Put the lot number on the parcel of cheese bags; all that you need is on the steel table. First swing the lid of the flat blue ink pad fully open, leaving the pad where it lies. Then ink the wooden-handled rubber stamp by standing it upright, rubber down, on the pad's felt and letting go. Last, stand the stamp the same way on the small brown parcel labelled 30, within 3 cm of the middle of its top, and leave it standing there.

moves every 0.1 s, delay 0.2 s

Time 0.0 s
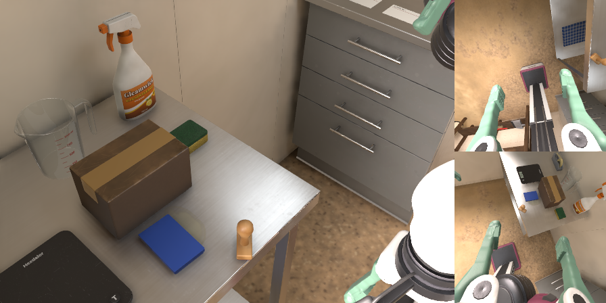C545 R561585407442580484473499596100e584557472 L549631310500600500426500568100e606595315

hold
R500503500 L500503500
R500510500e499509500 L500510500e500510500
R500517500e501517500 L500517500e500517500
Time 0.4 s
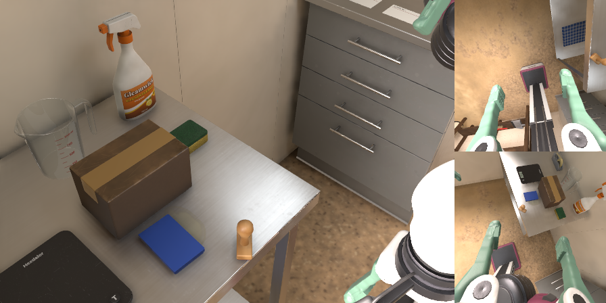C545 R561585407442580484473499596100e584557472 L549631310500600500426500568100e606595315

R500519500e502521500 L500519500e500520500
R500515500e502518500 L500515500e500516500
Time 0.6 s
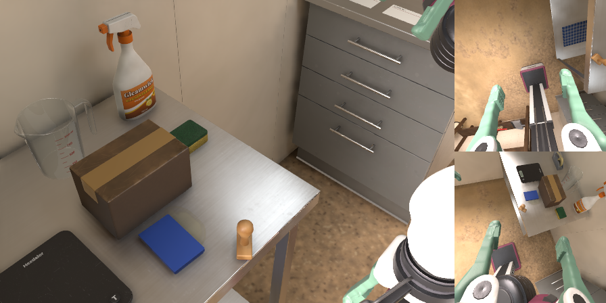C545 R561588407442580484473499596100e583558472 L549634310500600500426500568100e606597315

R500508500e501510500 L501508500
L501502500
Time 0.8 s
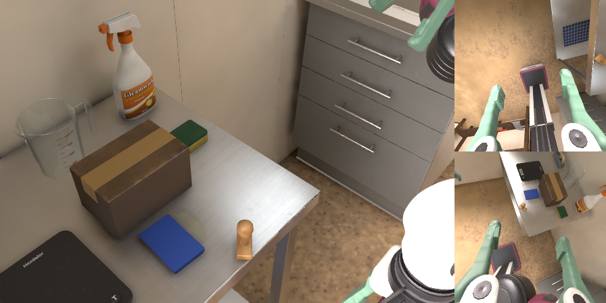C545 R561593407442580484473499596100e583563472 L548638310500600500426500568100e606601315

hold
hold
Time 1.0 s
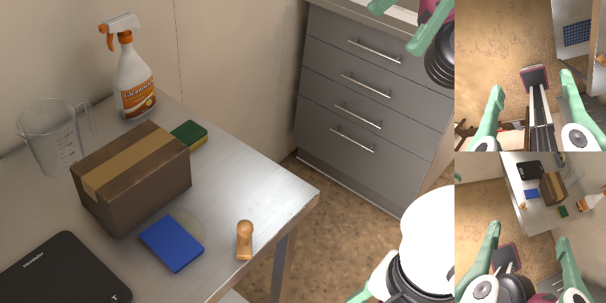C545 R561594407442580484473500596100e584566472 L548639310500600500426500568100e606604315

hold
R494498491499497499500
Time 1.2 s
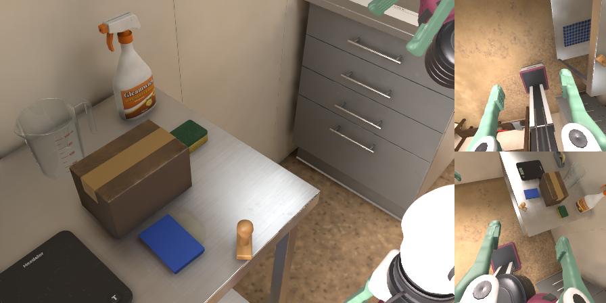C545 R561594407442580484473499596100e584565472 L549639310500600500426500568100e606603315

R487495481499494499500
R478493471498492498500
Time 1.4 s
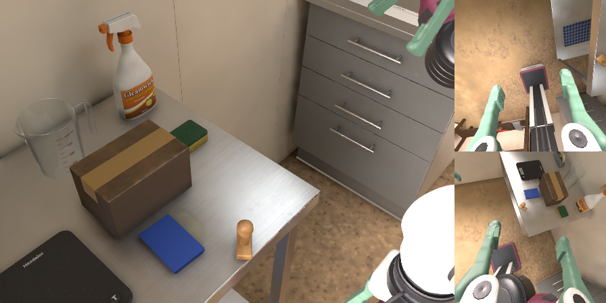C545 R561594406442580484472500596100e584565472 L549640310500600500426500568100e606603315

R472492463496489497500
R467493459495487497500
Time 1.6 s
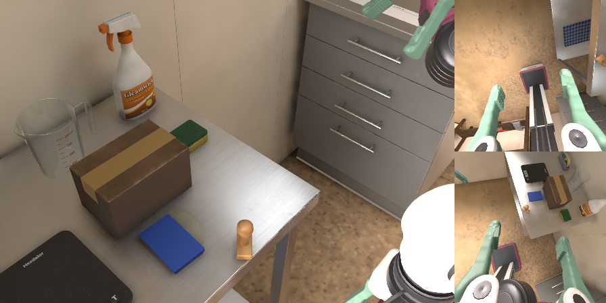C545 R557592401444581480467501595100e582564470 L549639310500600500426500568100e606604315

R463495459495487498500
R461497461494487498500
